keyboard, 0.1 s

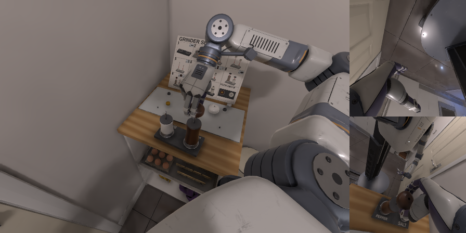R 71 326 342, 0 100 0, -57 0 -82, 48, tips 15 15 124, 24 79 125, 6 78 125, -10 42 56, -22 41 51. L -213 830 -155, 57 21 -80, 48 -87 12, 96, tips 15 12 123, 21 -106 124, 4 -106 125, -13 -107 122, -28 -104 102. Base. Head -37 47. Camera 1412, 0 73 68, 100 0 0

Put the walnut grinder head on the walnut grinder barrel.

R> f2 x14
